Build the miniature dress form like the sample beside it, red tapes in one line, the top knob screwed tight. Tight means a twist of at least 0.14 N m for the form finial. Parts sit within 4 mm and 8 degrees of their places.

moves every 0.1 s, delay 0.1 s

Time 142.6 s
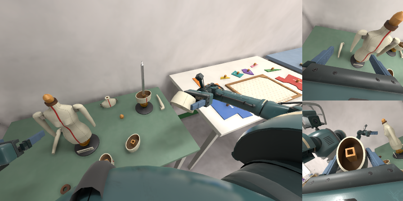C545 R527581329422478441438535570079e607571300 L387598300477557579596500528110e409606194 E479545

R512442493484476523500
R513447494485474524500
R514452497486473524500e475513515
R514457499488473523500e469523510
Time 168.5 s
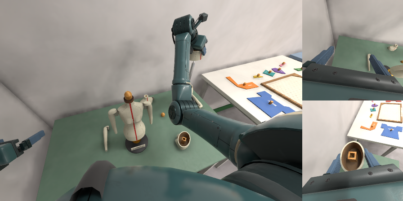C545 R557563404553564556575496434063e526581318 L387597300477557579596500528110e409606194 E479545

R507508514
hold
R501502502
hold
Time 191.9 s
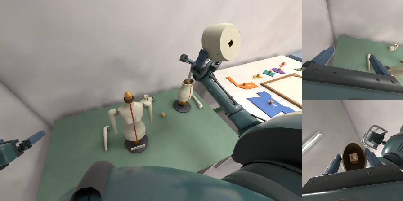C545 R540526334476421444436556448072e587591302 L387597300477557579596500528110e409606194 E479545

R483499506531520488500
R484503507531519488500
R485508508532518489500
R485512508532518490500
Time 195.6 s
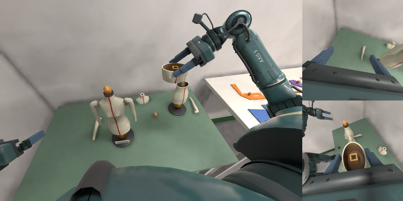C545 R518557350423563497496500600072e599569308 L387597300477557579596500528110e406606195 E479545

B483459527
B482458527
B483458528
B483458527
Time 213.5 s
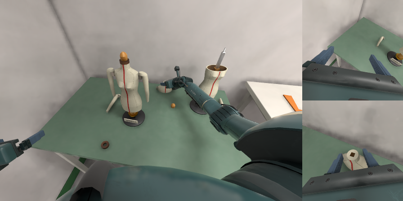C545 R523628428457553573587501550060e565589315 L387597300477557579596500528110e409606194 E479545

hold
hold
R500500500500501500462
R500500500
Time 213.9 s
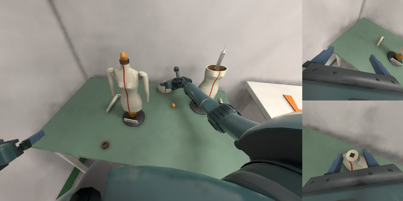C545 R522629429457553573587501550060e563588316 L387597300477557579596500528110e409606194 E479545

hold
hold
hold
hold
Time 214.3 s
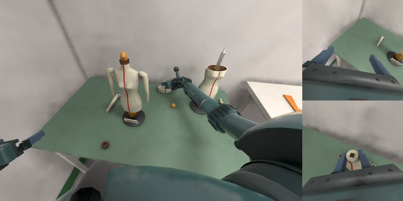C545 R522629429458553574587500549036e563588316 L387597300477557579596500528110e409606194 E479545

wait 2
R500493500
R500485500
R501474498
R502465494500501499500
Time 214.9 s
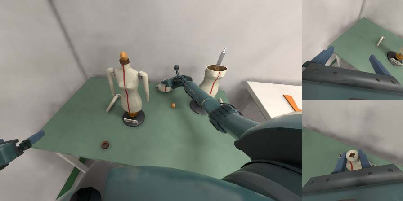C545 R522625429458553574587501549035e565588316 L387597300477557579596500528110e409606194 E479545

R503457489500502499500
R505452484499504500500
R506449481499504500500e519500492
R506448479499504500500
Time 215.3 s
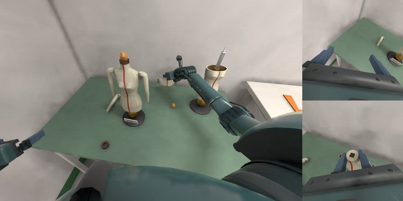C545 R524607423461554575589500546035e573588314 L387597300477557579596500528110e409606194 E479545

R507449479499504500500
R508449480499504500500
R509448480498503500500
R509448480498503500500
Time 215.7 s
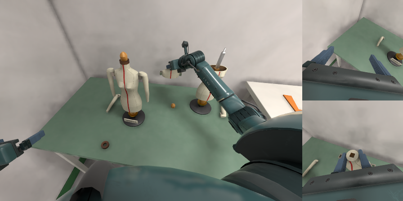C545 R527589415465555576591500541035e580586312 L387597300477557579596500528110e409606194 E479545

R511448480
R512449480499502500500
R514449480498501501500
R515449480498501501500
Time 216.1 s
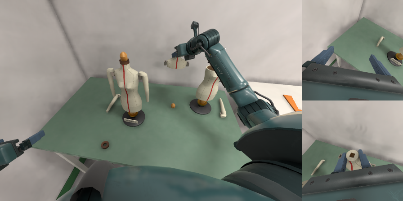C545 R532565406469557576593501538035e585579314 L387597300477557579596500528110e409606194 E479545

R517450481498500501500
R519451481499499501500e507479507
R523452481499498502500
R526454482499497502500
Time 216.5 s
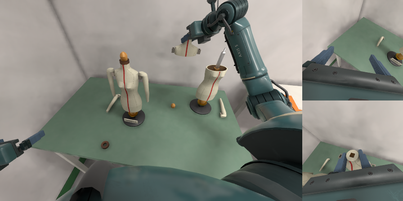C545 R540544397467558575592503538035e589570317 L387597300477557579596500528110e409606194 E479545

R530457483499496502500
R534460483500495502500
R539466483500494502500
R544474485501493502500e517489490
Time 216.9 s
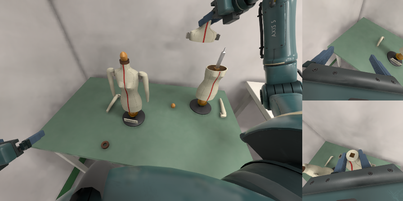C545 R553527390461557572590506544035e595561317 L387597300477557579596500528110e409606194 E479545

R548488487503493501500e519499484
R548502490504494499500e519507480
R540514494505496497500e515514480
R527520499504498497500e507519485
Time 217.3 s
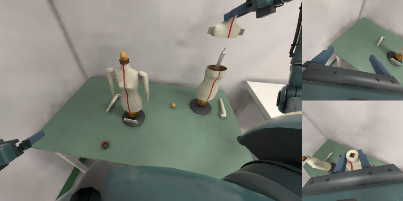C545 R573523385454554571585504552035e603559311 L387597300477557579596500528110e409606194 E479545

R512521503503500497500
R501516506
R498508504
R499502502
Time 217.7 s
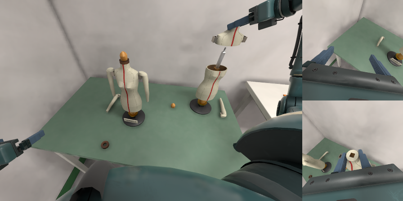C545 R577531386455553572585499553035e604566307 L387597300477557579596500528110e409606194 E479545

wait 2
R499500500
R499501499
R499502498
R500503497
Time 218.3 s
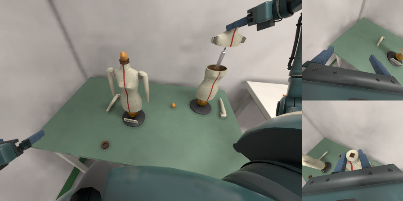C545 R577531386456553572585499553035e604566307 L387597300477557579596500528110e409606194 E479545

R500504497
R500504497
R499505497
R499505498
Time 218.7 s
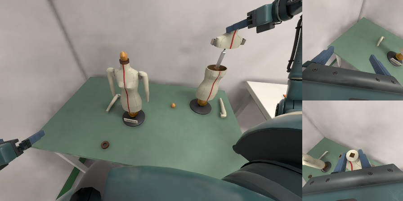C545 R577532385456553572585499553035e604568306 L387597300477557579596500528110e409606194 E479545

R500505499
R500505500
R500505500
R500505500
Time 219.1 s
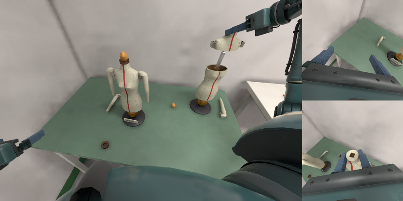C545 R576535384455553572585499553035e604570305 L387597300477557579596500528110e409606194 E479545

R500505500
R500506500
R500506500
R500505500
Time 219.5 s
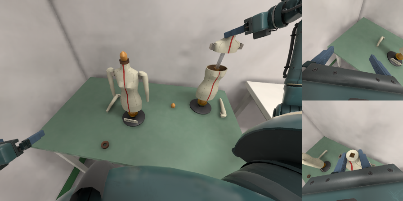C545 R577537384456553572585499553035e604571304 L387597300477557579596500528110e409606194 E479545

R500505499
R500505499
R500504500
R500503500
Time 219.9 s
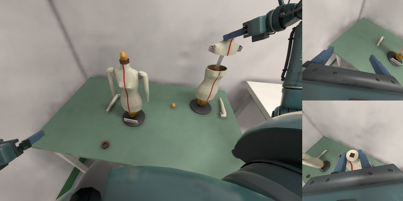C545 R577539384456553572585499553035e603573303 L387597300477557579596500528110e409606194 E479545

R500503500
hold
hold
hold
R500507500
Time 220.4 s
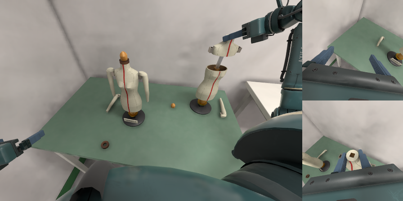C545 R577540384456553572585499553035e603574303 L387597300477557579596500528110e409606194 E479545

R500516500
R501530501500499501500e490522492
R501538501e488527488
R501534501e490523488
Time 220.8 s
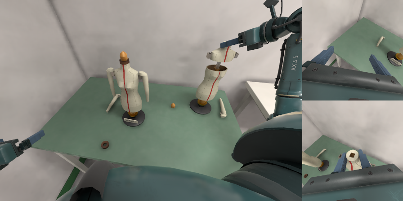C545 R577549385454552572585500553035e601579301 L387597300477557579596500528110e409606195 E479545

R501523500e494514492
R501511500
R500504500
hold
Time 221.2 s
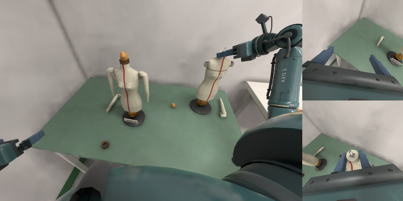C545 R577558385455552572585500553035e598587297 L387597300477557579596500528110e409606194 E479545

hold
R500501500
R500503501500500499500
hold
R500502500500500500525
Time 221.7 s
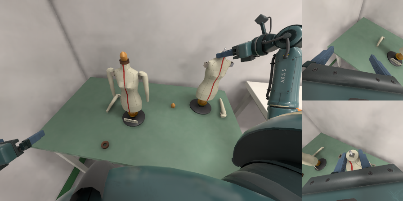C545 R577558385455553572585499553035e598587297 L387597300477557579596500528110e409606194 E479545

R500501500
hold
hold
hold
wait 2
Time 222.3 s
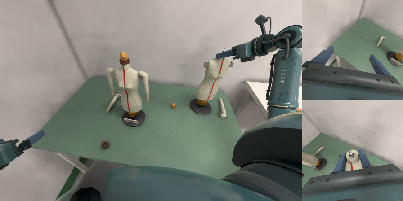C545 R577558385455553572585500553042e598587297 L387597300477557579596500528110e409606194 E479545

R500500500
hold
hold
R501499499
R503496495
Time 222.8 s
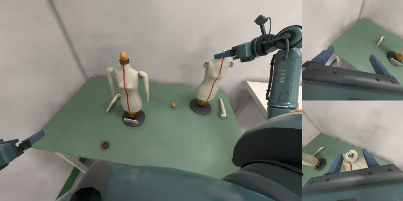C545 R577559385455553572585499553060e598587297 L387597300477557579596500528110e409606194 E479545

R506492490
R511486482
R513483475499500500503
R506487470498498499500
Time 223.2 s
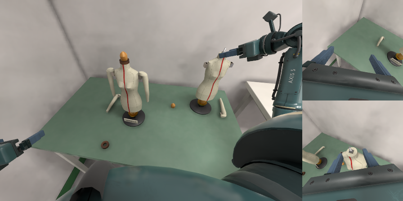C545 R580556381455553572585500553060e600586295 L387597300477557579596500528110e409606194 E479545

R494495469496495499500e508499490
R478505467494492499500e510500485
R466513465492490498500e513500479
R458519466492489498500e508503482
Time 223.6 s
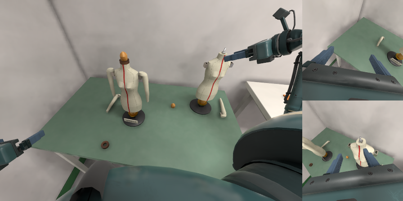C545 R576554366450558565580502560063e603586291 L387597300477557579596500528110e409606194 E479545

R455521470494488498500
R453524474495487498500
R452524476496486499500
R452525479496486499500
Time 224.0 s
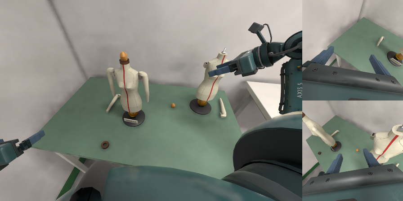C545 R557563354443565551569504572063e604588285 L387597300477557579596500528110e409606194 E479545

R452525481497486499500
R452525483499487499500
R451526484499487500500e487512500
R451526485500487500500e485513501
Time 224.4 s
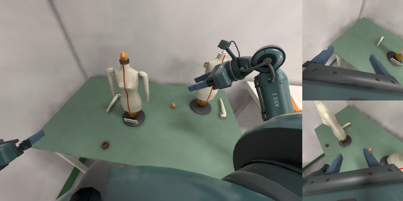C545 R537574346436567537554505584063e601592284 L387597300477557579596500528110e409606194 E479545

R452526487500487501500e484512502
R453527487501488501500e484512502
R453527487501488501500e482513502
R453527486501488501500e480513502 L500500500
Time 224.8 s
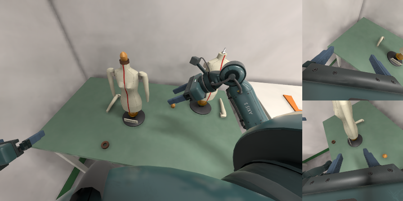C545 R517585340430567525538506592063e595597285 L387597300477557579596500528110e409606194 E479545

R453527486501488501500e479513502
R453528485501489502500e477514500
R453528485502489502500e475514499
R454528485502489502500e474514498
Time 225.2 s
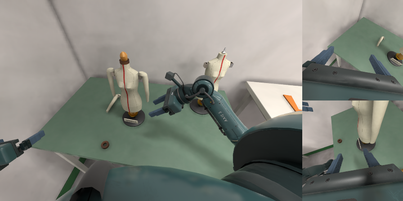C545 R497597334425565513522505597063e586603285 L387597300477557578596500528110e409606194 E479545

R455527484502490502500
R455527483501490502500
R455527482501490502500
R455528481501490503500
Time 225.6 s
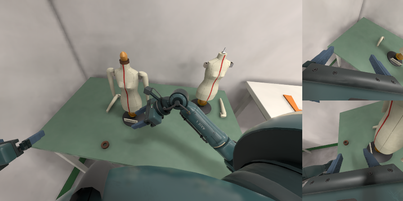C545 R478608327422563503507503600063e575608285 L387597300477557579596500528110e409606194 E479545

R456528480501491503500e472510493
R457529481501492503500e472509492
R459530483501493502500e473507493
R466531487501494502500e477505494
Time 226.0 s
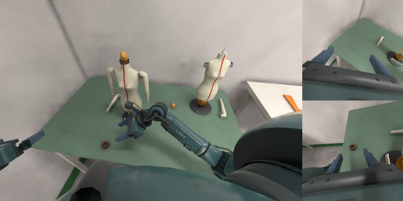C545 R460620319420560494494502600063e564612283 L387597300477557579596500528110e409606194 E479545

R473530491
R481524495
R489517498500500500500
R495509500
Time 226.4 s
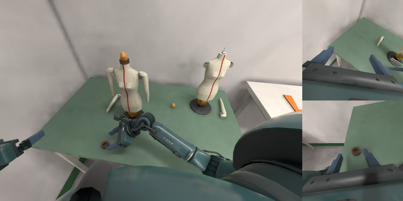C545 R449631316420559491490501599063e555614280 L387597300477557579596500528110e409606194 E479545

hold
hold
hold
R496505501
R490511502501500500500
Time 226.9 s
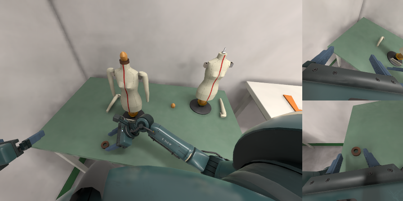C545 R448633316420559491489501599063e554614280 L387597300477557579596500528110e409606194 E479545

R484517502
R482520503
R483518502501500500500
R487514502
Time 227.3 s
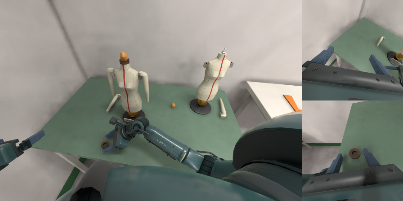C545 R443639317420559491489500599063e550614280 L387597300477557579596500528110e409606194 E479545

R493508501
hold
hold
R500500500500500500462
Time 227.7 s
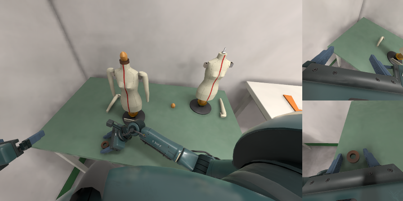C545 R439643317420559492489499599063e546613281 L387597300477557579596500528110e409606194 E479545

hold
hold
hold
hold
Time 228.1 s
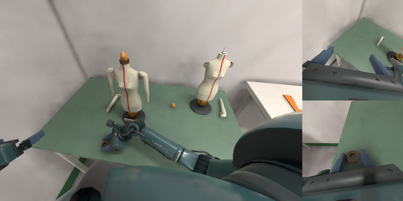C545 R439643317420559492489499599040e546614281 L387597300477557579596500528110e409606194 E479545

hold
hold
hold
R500493500
R501484500
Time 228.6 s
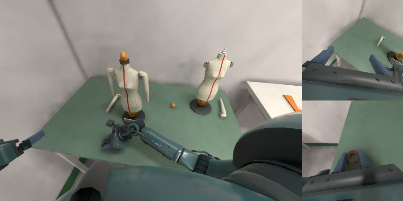C545 R439643317420559492489499599036e546613281 L387597300477557579596500528110e409606194 E479545

R505474502500501500500
R511467504e506499503
R520460506499502499500e511498505
R527457507498503498500e515497508
